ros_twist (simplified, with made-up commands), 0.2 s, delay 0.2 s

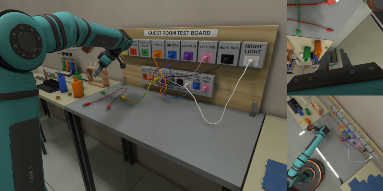R 468 519 197, -56 40 -73, -58 -81 0, 32. Camera 208 -393 446, 47 79 -39, 85 -53 -5

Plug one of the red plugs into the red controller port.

twist: {linear: {x: -0.052, y: 0.091, z: -0.111}, angular: {x: 0.03, y: 0.12, z: 0.70}}
gripper: {position: 0.032}
